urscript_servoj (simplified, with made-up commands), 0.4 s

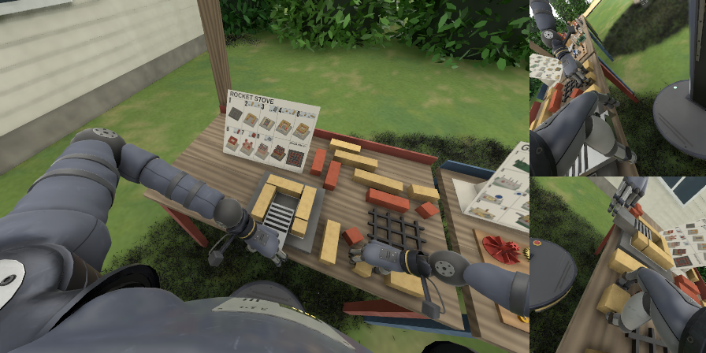R joints 72 81 -123 119 98 -18 -56, 303 -276 828, 0 0 -100, 32 95 0, 41, tips 15 19 124, 24 75 125, 6 76 125, -10 41 57, -22 41 51. L joints 76 40 -122 129 54 -31 -1, 260 46 866, 0 1 -100, 18 98 1, 94, tips 15 8 124, 24 -98 125, 6 -102 125, -10 -40 66, -22 -39 59. Torso joints 764. Base. Camera 122 16 1467, 59 12 -80, 21 -98 0
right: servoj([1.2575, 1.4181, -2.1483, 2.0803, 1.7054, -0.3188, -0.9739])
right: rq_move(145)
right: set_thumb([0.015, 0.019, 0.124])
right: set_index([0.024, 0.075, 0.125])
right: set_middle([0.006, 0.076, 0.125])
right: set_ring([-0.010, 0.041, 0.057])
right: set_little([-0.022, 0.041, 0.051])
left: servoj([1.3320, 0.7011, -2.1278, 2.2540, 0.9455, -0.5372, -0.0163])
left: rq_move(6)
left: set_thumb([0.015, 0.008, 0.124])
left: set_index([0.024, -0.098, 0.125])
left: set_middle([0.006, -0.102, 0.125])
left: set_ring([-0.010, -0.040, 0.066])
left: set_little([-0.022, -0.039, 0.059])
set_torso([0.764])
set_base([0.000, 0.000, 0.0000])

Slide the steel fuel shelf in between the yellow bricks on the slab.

right: servoj([1.2567, 1.4172, -2.1489, 2.0798, 1.7044, -0.3176, -0.9736])
right: rq_move(184)
right: set_thumb([0.019, 0.062, 0.107])
right: set_index([0.022, 0.052, 0.119])
right: set_middle([0.005, 0.053, 0.117])
right: set_ring([-0.010, 0.043, 0.056])
right: set_little([-0.021, 0.041, 0.052])
left: servoj([1.3636, 0.6769, -2.1662, 2.2490, 0.9961, -0.5101, -0.0891])
left: rq_move(100)
left: set_thumb([0.015, -0.012, 0.124])
left: set_index([0.024, -0.086, 0.125])
left: set_middle([0.006, -0.082, 0.125])
left: set_little([-0.021, -0.039, 0.060])
